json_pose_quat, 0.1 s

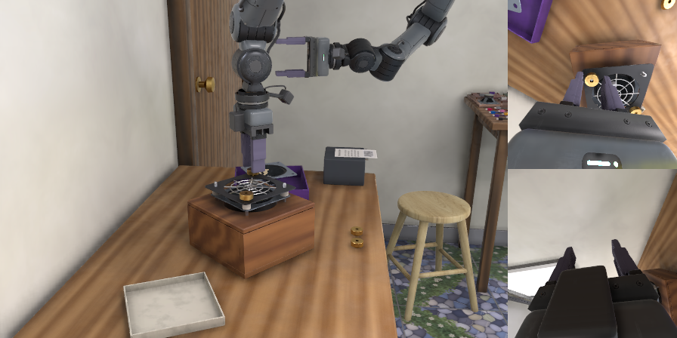R 505 -100 345, 95 33 0, 0 0 -100, 70. L 494 216 163, 0 0 -100, -64 77 0, 35. Base. Camera 219 1211 508, 25 -91 -33, -97 -26 -2
{"right": {"position": [0.505, -0.100, 0.345], "rotation": [0.577, -0.575, 0.411, -0.410], "gripper": 0.070}, "left": {"position": [0.494, 0.216, 0.163], "rotation": [0.002, 0.338, -0.941, 0.001], "gripper": 0.035}, "base": [0.000, 0.000, 0.000]}

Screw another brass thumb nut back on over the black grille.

{"right": {"position": [0.505, -0.099, 0.345]}, "left": {"position": [0.463, 0.217, 0.178], "rotation": [0.002, 0.426, -0.905, 0.001]}}
